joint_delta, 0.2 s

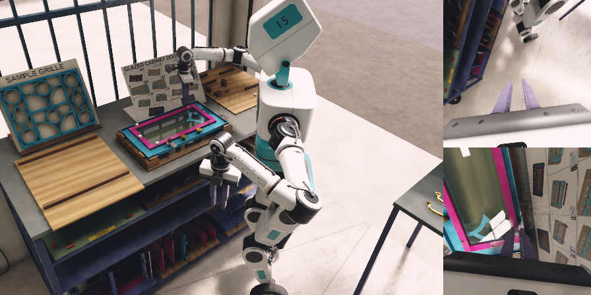R joints 80 55 -71 89 84 -101 8, 499 -342 101, -1 -1 -100, 41 -91 0, 14. L joints 108 101 -85 131 102 -109 109, 261 420 168, 0 0 -100, -98 22 0, 27. Torso joints 372. Base. Camera 214 1334 1123, 4 -79 -61, -100 -9 4

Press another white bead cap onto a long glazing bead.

R489505500503497516494486 L500501500500500500499500 B500500500
